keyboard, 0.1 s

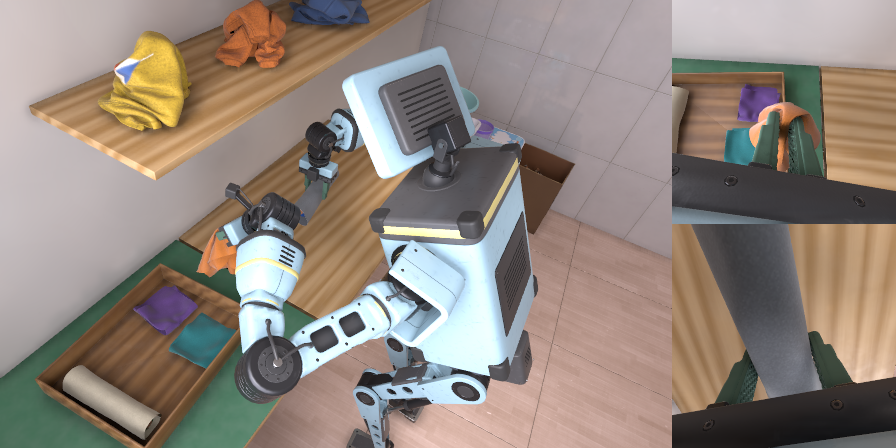R 35 964 1134, 0 100 0, 90 -1 -44, 50. L -180 792 757, -62 70 36, 61 13 78, 11. Base. Camera 1149, 7 69 72, 99 -10 0

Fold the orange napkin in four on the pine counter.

R> x6 L> x5 B 1 4 0.0
